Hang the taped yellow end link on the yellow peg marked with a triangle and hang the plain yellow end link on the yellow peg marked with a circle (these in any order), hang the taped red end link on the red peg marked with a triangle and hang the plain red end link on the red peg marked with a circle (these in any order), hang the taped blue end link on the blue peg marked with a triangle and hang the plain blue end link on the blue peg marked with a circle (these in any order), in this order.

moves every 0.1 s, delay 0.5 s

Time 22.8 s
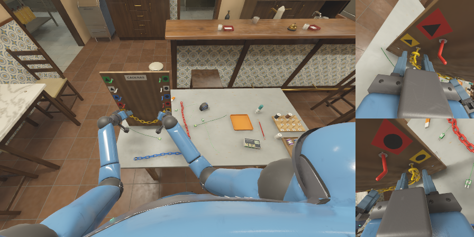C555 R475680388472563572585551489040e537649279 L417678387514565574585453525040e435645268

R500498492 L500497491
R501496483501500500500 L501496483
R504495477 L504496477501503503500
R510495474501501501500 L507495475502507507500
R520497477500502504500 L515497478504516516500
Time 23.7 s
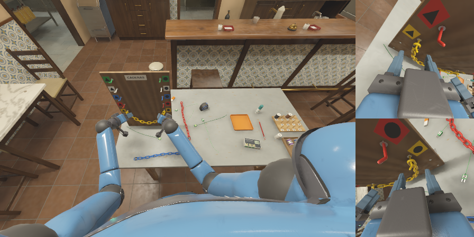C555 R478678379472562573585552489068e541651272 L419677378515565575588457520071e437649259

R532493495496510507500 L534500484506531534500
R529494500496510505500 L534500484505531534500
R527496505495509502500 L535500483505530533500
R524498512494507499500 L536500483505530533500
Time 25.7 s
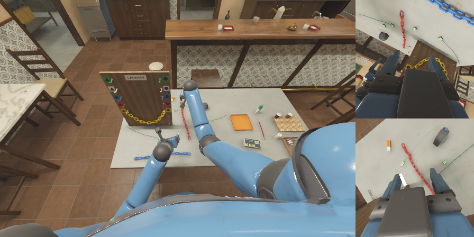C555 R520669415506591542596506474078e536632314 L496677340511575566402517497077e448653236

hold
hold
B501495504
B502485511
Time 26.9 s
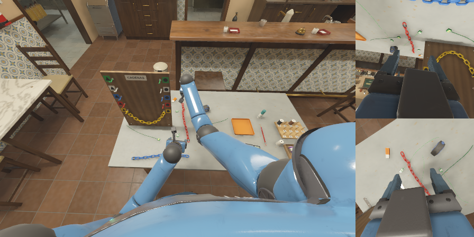C554 R521667419513591540595500469078e535627320 L502677338510577563401501515077e450653239

B510443542
B509447539
B508453535
B506460530
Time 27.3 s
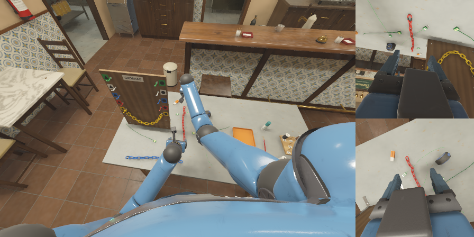C554 R521667419513591540595500469078e534627320 L502677338510577563401501515077e450653239

B505468524
B504477517
B502487510
hold
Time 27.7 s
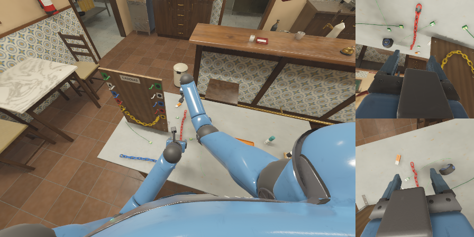C555 R520668419513591540595500469078e533627319 L501677338510577563401500515077e449653238

hold
hold
hold
hold
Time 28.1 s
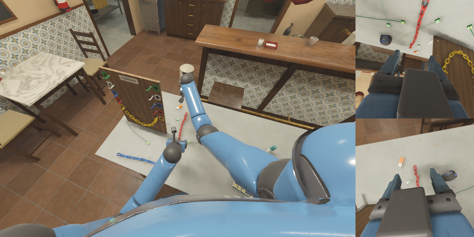C555 R521668419513591540595500469078e533627319 L501677337510577563401500515077e449653238

hold
R501501500 L501501500
R500505500e500505500 L500505500e500505500
R499511499e500513500 L499512499e500513500
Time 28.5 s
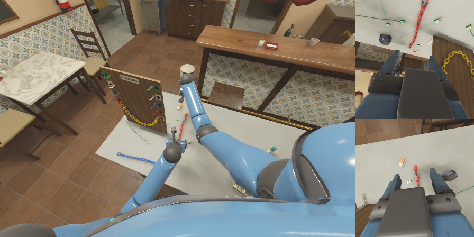C554 R521667419513591540595500469078e535627320 L502677338510577563401501515077e451653239

R499518499e500519500 L499518499e500519500
R499524500e500521500 L500523500e499521499
R500525501e500521500 L501525501e499521499
R501523500e500521500 L500524500e500521500
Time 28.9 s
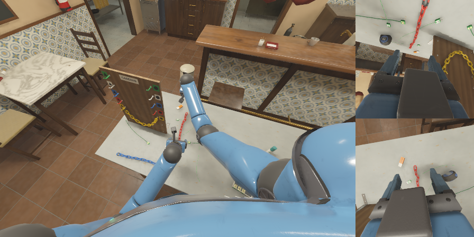C555 R521668419513591540595500469078e534627319 L502677338510577563401501515077e449653238

R501520500e500521500 L500520500e500520500
R500519499e500520500 L500519500e500520500
R500519499e500520500 L500519499e500520500
R500520500e500520500 L500520499e500520500
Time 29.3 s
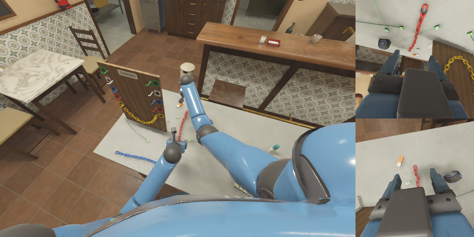C555 R521669419513591540595500469078e534627319 L502678338510577563401501515077e450653238

R500519500e500520500 L500519500e500520500
R500519500e500520500 L500519500e500520500
R500518500e500520500 L500518500e500520500
R500513500e500519501 L500514500e501520501
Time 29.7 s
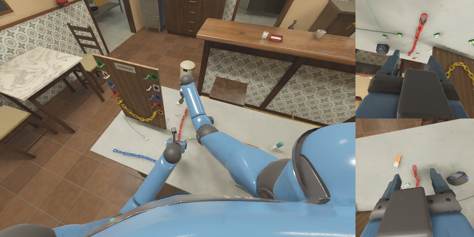C555 R521669419513591540595500469078e534626319 L502678338510577563401501515077e450652238

R500506500e500512501 L500506500e501512501
hold
hold
hold
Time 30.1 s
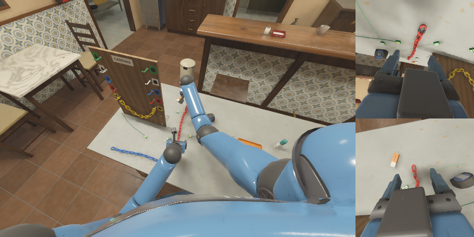C555 R521669419513591540595500469078e534627319 L502678338510577563401501515077e450653238

hold
R499511504504499499466 L499505500500500500467
R499522509509497497500 L498510500
R498529511512496496500 L497514501
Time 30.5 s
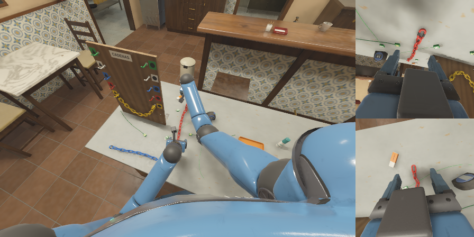C555 R521667419513591540595500469078e534627319 L502677338510577563401501515077e450653239

R498532512513496496500 L497515501500499500500
R498531510511496497500 L497516500
R499527508508497498500 L498517500
R499523504 L499518500
R499519501502499500500 L500517500
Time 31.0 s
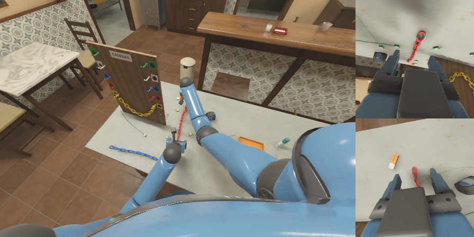C555 R521674422515587548596500471076e534630316 L501680338510577563401501515065e449653238

R500514500 L500514500
R500510499 L500509499
L500505499
hold
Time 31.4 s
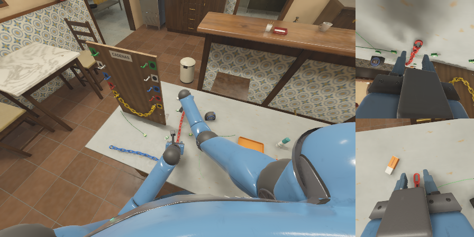C555 R520687426515578560597500476044e534631315 L500687338510577563401501514044e448653236

R500502500
hold
R500502500500500500460 L500502500499500500460
R500502500500500500460 L500502500499500500460
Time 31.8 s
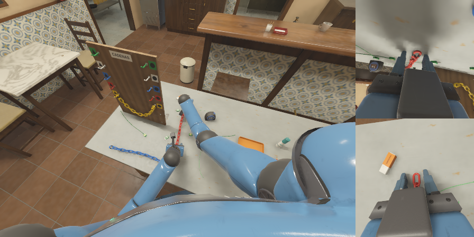C555 R520692426515578561597500476044e534631315 L500692338509576564401500514044e448653236

R500502500499500500460 L500502500500500500460
hold
R501502500500500500465 L500502500499500500467
hold
L499502501500500500500
hold
